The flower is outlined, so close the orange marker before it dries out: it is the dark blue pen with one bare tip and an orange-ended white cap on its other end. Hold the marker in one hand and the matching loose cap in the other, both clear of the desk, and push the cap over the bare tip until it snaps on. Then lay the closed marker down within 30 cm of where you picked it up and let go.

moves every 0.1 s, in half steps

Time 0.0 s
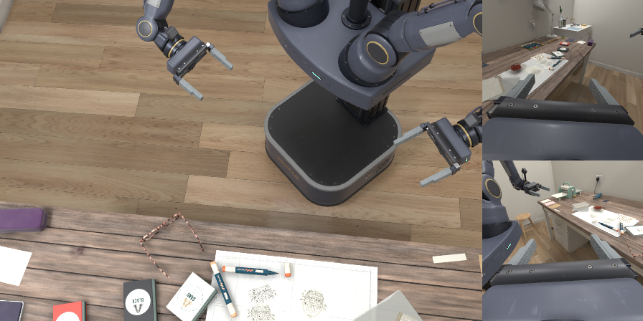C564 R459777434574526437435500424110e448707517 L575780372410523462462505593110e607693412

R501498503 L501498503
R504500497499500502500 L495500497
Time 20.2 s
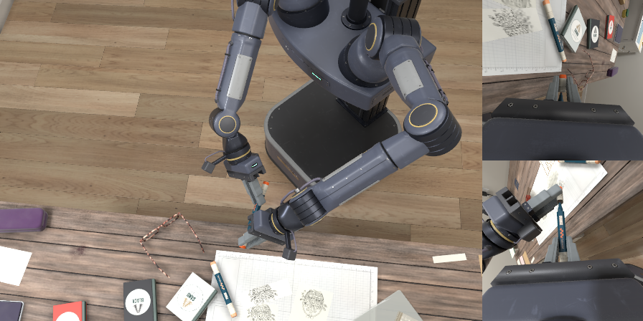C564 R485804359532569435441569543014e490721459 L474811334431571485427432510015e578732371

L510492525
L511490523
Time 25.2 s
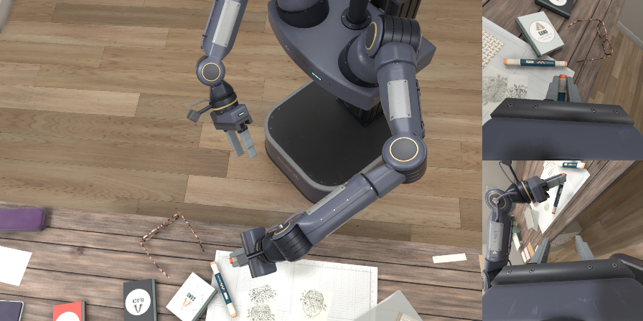C564 R478784383532569435442569544050e489698479 L467818325437578504478478595015e569758367

L495518491479532497500
L496520494478530496500
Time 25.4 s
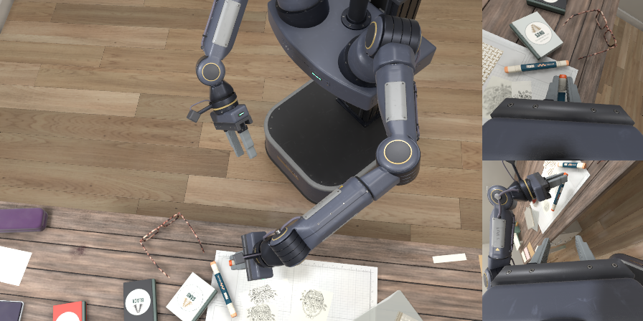C564 R478784383532569435442569544050e489698479 L467820323439579505489485598015e566761367

L496520496478530494500
L496520498480530495500
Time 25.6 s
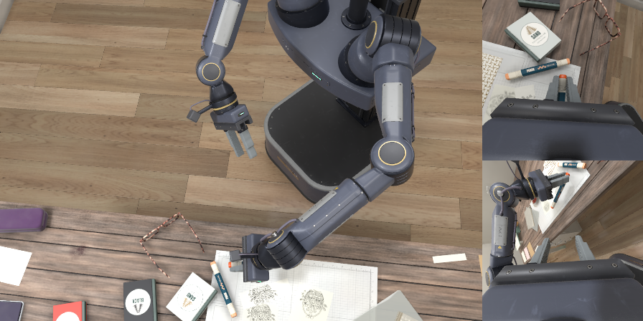C564 R478784383532569435442569544050e489698479 L466823323441581506500493600015e563763367

L498520499482526496500
L502528501490516497500
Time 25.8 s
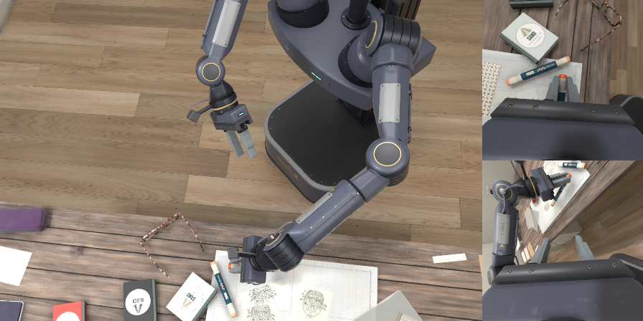C564 R478784383532569435442569544050e489698479 L466826323443582506509499600015e560764368

L502534501
L500530500
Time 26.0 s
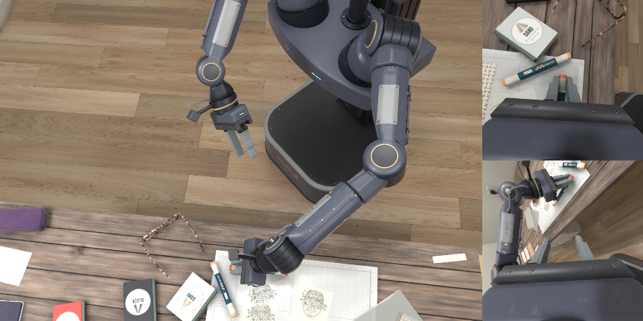C564 R478784383532569435442569544050e489698479 L466830322443582507510499599015e559767368

L498520504
hold
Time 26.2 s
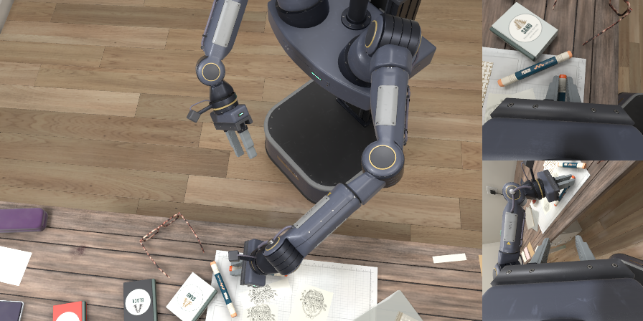C564 R478784383532569435442569544050e489698479 L466831322443582506510499599015e559768368

hold
hold
L501498503498500499521
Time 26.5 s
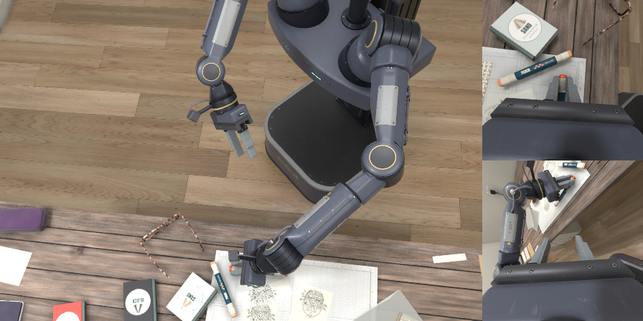C564 R478784383532569435442569544050e489698479 L466832322443582506510499599015e559768368

hold
hold
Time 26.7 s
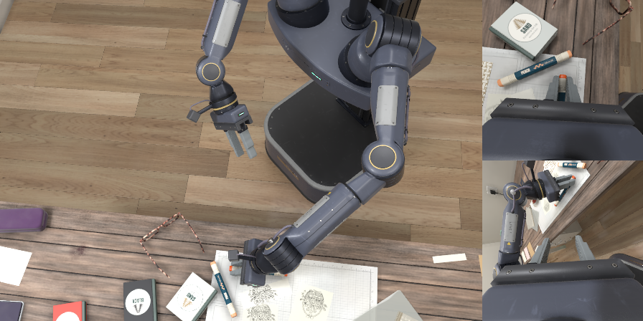C564 R478784383532569435442569544050e489698479 L466832322443582506510500599015e559768368

hold
hold
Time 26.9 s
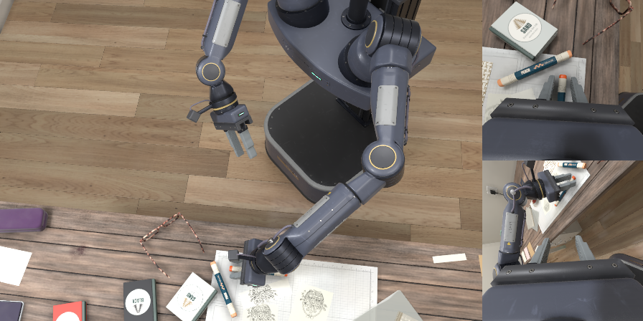C564 R478784383532569435442569544050e489698479 L466832322443582506510500599036e559768368

hold
L504492502
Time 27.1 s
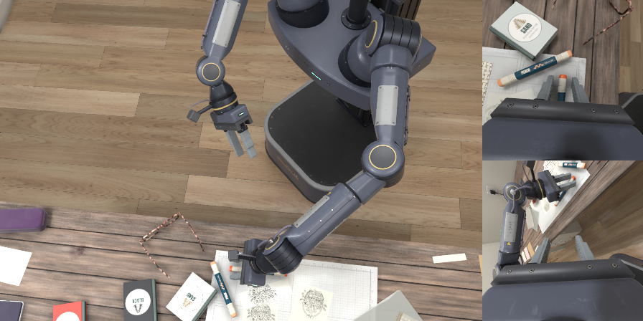C564 R478784383532569435442569544050e489698479 L466832322443582506510500599036e559768368

L506484501
L513470502
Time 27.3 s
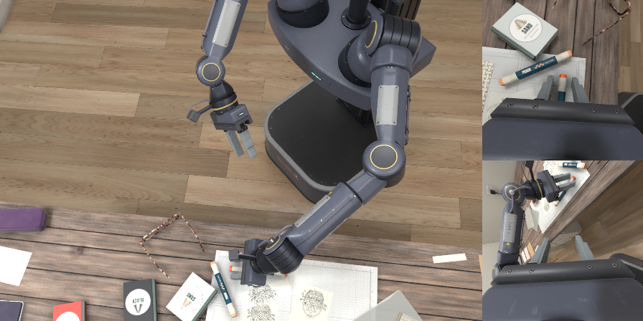C564 R478784383532569435442569544050e489698479 L466831322443582506510500599036e559767368

L519454503
L528438503499500502524
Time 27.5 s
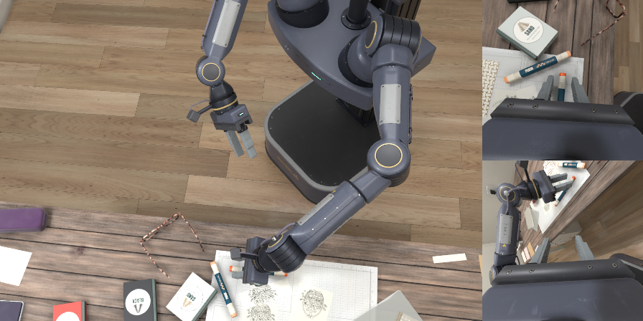C564 R478784383532569435442569544050e489698479 L468826322443582506510500599036e562765367

L535424506
L542422510
